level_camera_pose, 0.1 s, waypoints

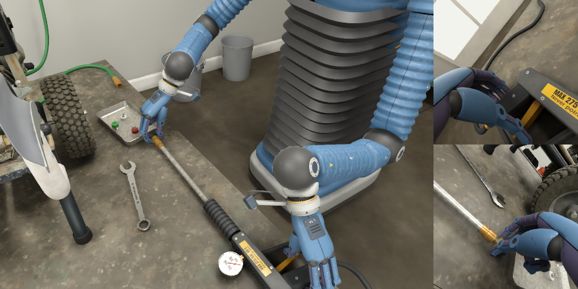R -189 651 779, -1 100 1, -83 0 -56, 8, tips 24 47 143, 24 80 142, 6 60 142, -8 29 61. L 174 646 319, 0 100 0, -38 0 92, 77, tips 15 4 142, 23 -88 142, 6 -88 142, -10 -88 137. Camera 676, 0 67 75, 100 1 0
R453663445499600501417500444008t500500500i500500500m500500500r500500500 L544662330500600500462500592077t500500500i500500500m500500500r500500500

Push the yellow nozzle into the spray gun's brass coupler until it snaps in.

R453663444499600501417500444000t501511497i499489498 L544662330500600500462500593076
